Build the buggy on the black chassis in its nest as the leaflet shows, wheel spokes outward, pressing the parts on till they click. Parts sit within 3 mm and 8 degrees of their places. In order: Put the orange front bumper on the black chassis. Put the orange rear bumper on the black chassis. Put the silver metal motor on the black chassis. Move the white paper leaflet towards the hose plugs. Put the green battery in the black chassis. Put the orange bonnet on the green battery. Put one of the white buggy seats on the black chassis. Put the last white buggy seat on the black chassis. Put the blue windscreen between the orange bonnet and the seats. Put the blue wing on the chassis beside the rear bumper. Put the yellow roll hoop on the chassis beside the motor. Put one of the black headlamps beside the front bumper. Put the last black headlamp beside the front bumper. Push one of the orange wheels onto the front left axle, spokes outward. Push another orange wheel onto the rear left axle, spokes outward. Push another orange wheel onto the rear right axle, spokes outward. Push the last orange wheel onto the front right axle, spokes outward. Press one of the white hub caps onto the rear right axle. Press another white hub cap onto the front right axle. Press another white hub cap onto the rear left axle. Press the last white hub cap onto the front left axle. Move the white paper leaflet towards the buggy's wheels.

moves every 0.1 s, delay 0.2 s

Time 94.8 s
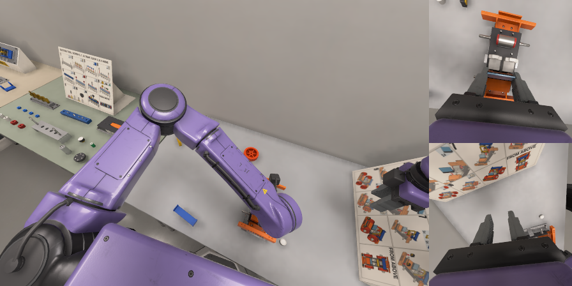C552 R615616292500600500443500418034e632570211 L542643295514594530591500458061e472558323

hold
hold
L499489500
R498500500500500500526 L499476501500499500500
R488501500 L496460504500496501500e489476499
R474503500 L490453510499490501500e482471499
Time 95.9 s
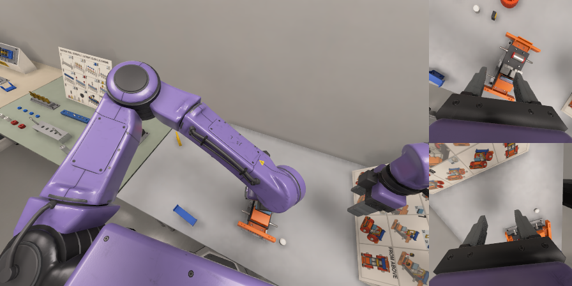C552 R592620293501600500443501418060e632571218 L528628308499597526600499507059e458546324

R420513500 L451513549493446498500e455500504
R420512500 L452514548493446497500e454503503
R420513500 L452515549494446496500e454506501
R420513501 L453515549496446495500e455508499
R420514501 L454516549497447494500
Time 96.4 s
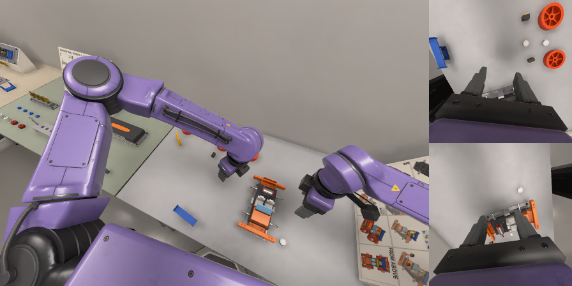C552 R556626293501600500443501418060e628573246 L506634330489599509561500579059e438546326

R420514501 L456516549498448493500
R420514500 L457516548499449493500e463510494
R420514501e435529556 L461514544500454494500e469511494
R420515501e429542545 L466512538501460495500e475510494
R420516501e424552533 L475509529501470496500
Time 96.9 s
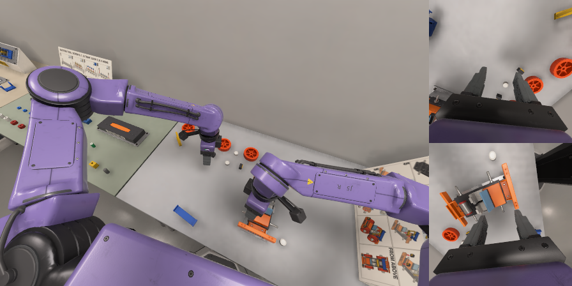C552 R524632293501600500443501418060e606580277 L489641350495600499493500600059e420551324

R421516501e419550522 L483507521501478497500
R421517500e419547511 L491504511501488499500
R423518500e421539502
R430519500e430527497
R442520500e443520493
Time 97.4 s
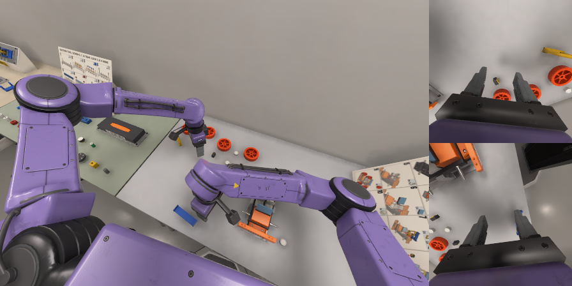C552 R486640294501600499443500418060e570601287 L481644359500600500461500592059e415553323

R463522501e464520490
R482523501
R495516501 L501499500
hold
R500502500
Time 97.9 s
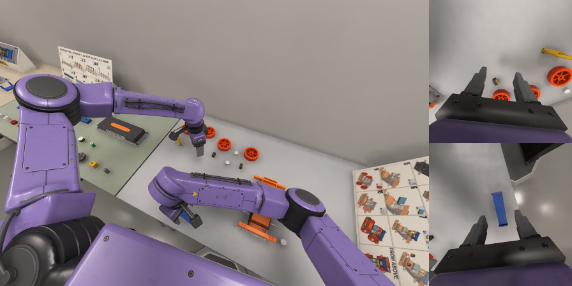C552 R473648294501600500443500418060e554608283 L481643359500600500462500592059e415553323

hold
hold
hold
R501500500
R502501500
hold
